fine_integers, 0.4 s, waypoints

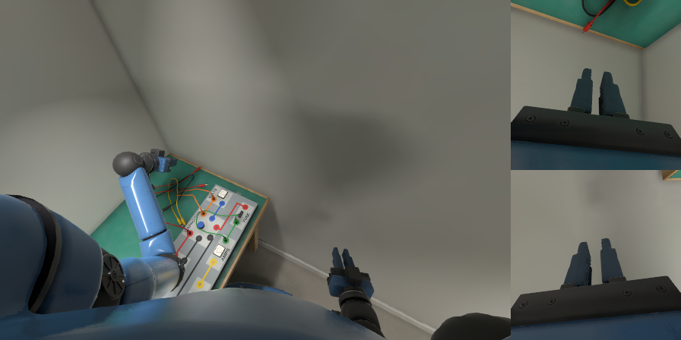R 284 -216 187, 87 0 -49, 0 100 0, 18. L 535 417 186, 65 -5 -76, 11 99 3, 15. Base. Camera 101 11 832, 57 9 -82, 16 -99 0
28386,-21552,18679,-12,20786,2,1839,53491,41678,18598,1502,24329,-119,1543,0,0,0

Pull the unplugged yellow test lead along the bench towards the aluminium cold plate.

28391,-21560,18675,-8,20785,-5,1839,54145,47967,10217,4896,24347,-1686,1543,15,-4,0
